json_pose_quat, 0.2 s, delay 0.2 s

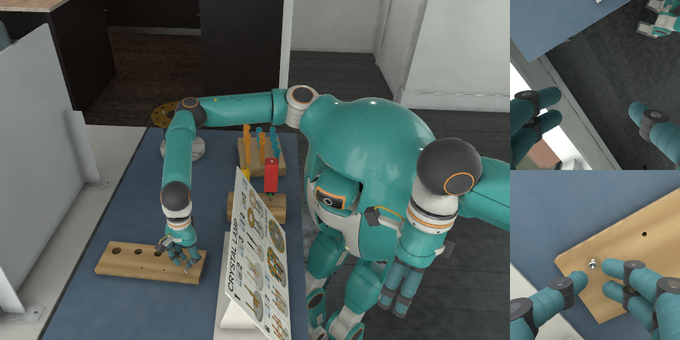R 517 -172 66, 0 0 -100, 32 -95 0, 12, tips 0 -15 145, 12 14 146, -12 14 147. L 399 356 413, 1 0 -100, -96 -28 -1, 60, tips 0 39 145, 12 -38 146, -12 -38 146. Base. Camera 829 515 933, -50 -62 -60, -79 62 2
{"right": {"position": [0.517, -0.172, 0.066], "rotation": [0.001, 0.986, 0.164, -0.001], "gripper": 0.012, "thumb": [0.000, -0.015, 0.145], "index": [0.012, 0.014, 0.146], "middle": [-0.012, 0.014, 0.147]}, "left": {"position": [0.399, 0.356, 0.413], "rotation": [0.003, -0.801, 0.598, -0.002], "gripper": 0.060, "thumb": [0.000, 0.039, 0.145], "index": [0.012, -0.038, 0.146], "middle": [-0.012, -0.038, 0.146]}, "base": [0.000, 0.000, 0.000]}

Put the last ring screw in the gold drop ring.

{"right": {"gripper": 0.000, "thumb": [0.000, -0.007, 0.145], "index": [0.012, 0.008, 0.147], "middle": [-0.012, 0.008, 0.147]}}
